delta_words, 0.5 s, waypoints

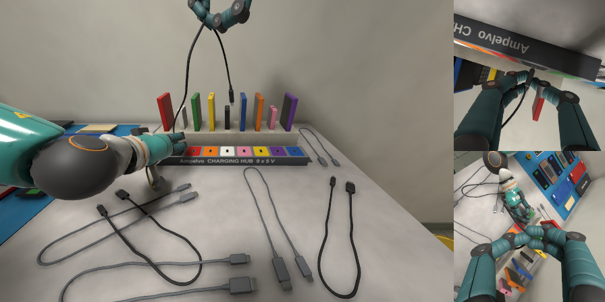R -36 -34 318, -57 82 0, -63 -44 64, 0, tips 0 -7 130, 12 3 130, -12 4 130. L -138 202 353, 13 38 92, -97 26 3, 0, tips 0 8 143, 12 -8 146, -12 -8 146. Base. Head 0 33. Camera 260, 0 54 84, 100 0 0

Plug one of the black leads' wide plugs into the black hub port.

R down 1 away 1 tipaway 0t500508495i500496497m500494496 L left 1 down 9 near 2 tipnear 1t500469478i500527484m500527485 E500500
